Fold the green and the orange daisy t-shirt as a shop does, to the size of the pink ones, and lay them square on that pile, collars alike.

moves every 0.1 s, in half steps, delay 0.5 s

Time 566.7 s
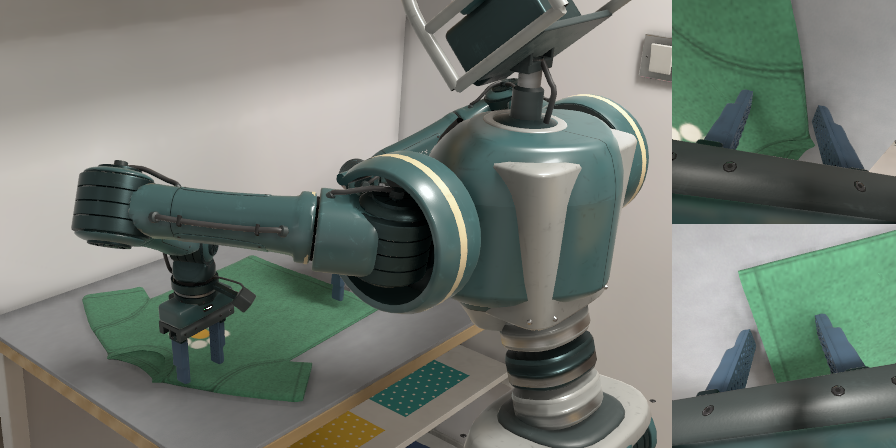C522 R513689635496600496438495422060e582603651 L454689561503600503438505422060e441597495

R500502500 L500502500
R500504500 L500504500
R500504500 L500504500
hold
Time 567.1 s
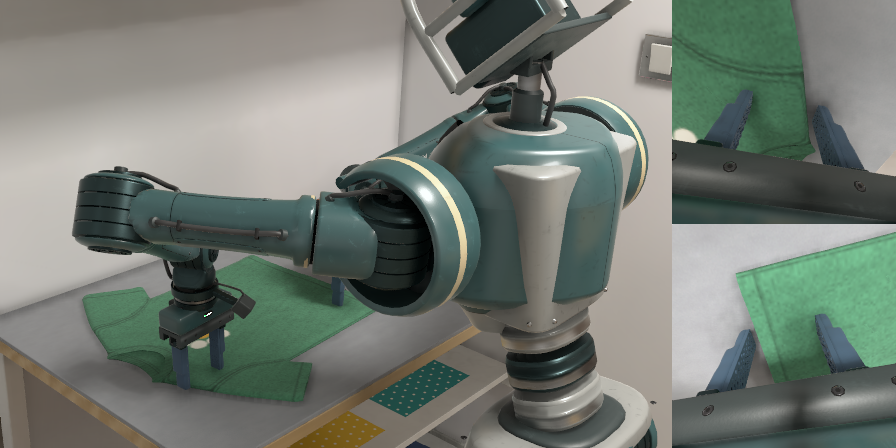C522 R513691635497600496438495422060e581605651 L454691561503600504438505422060e441598496

hold
R500504500 L500504500
R500506500 L500506500
hold
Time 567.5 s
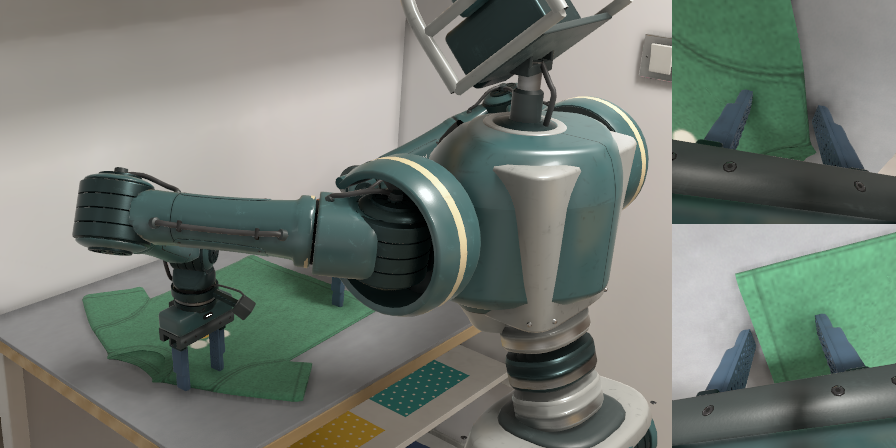C522 R513692635497600496438495422060e581605651 L454692561503600504438505422060e441599496

hold
hold
R500504500 L500502500
R500506500 L500506500
hold
